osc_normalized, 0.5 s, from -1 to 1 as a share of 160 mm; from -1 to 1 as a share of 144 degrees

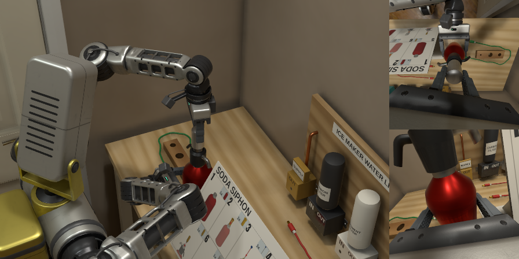R 477 128 127, 97 -6 -23, -6 -100 1, 92. L 478 129 309, 0 -1 -100, 30 95 -1, 35. Base. Camera -150 -1076 1450, 35 69 -64, 89 -46 -1

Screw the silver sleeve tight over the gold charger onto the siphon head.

[0.000, 0.000, 0.000, 0.000, 0.000, 0.000, -0.48, 0.001, -0.003, 0.000, 0.001, -0.002, -0.447, 0.47, 0.000, 0.000, 0.000]
